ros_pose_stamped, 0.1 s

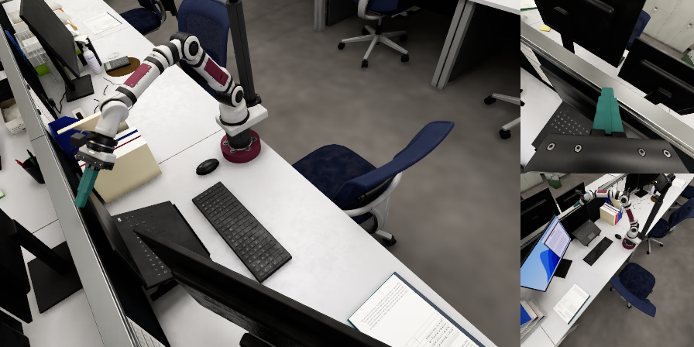R 242 -576 393, 32 -74 -59, -87 -47 13, 0. Camera 932 -444 1010, -57 32 -76, 59 80 -11
pose: {position: {x: 0.2418, y: -0.5764, z: 0.3926}, orientation: {x: 0.781, y: -0.429, z: 0.358, w: 0.281}}
gripper: {position: 0.0000}

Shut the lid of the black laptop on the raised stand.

pose: {position: {x: 0.2409, y: -0.5804, z: 0.3729}, orientation: {x: 0.787, y: -0.428, z: 0.346, w: 0.280}}
